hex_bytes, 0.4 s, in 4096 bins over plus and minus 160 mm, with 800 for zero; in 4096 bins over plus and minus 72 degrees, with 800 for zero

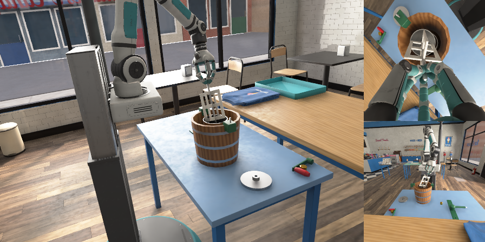R 94 310 1272, 11 96 -26, -29 28 92, 4, tips 0 -9 142, 9 -4 145, 7 7 144, -7 7 145, -8 -4 146. Base. Camera 1412, -4 37 93, 100 10 0

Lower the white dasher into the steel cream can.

80179D8B87977F7805CF58008008008007F3800800800800800800800800800800800800800
